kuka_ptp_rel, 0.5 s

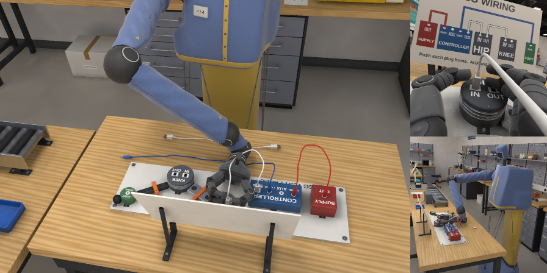R joints 87 -5 -130 97 -19 -104 -128, 816 230 77, 100 6 8, 5 -99 11, 26, tips 0 -25 158, 15 23 160, -15 24 160. Torso joints 718. Base. Camera 1507 420 1028, -69 -25 -68, -30 95 -5

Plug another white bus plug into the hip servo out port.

PTP_REL {A1 1.55, A2 1.57, A3 0.63, A4 2.83, A5 -1.14, A6 4.50, A7 -0.84}
GRIP(26.3)
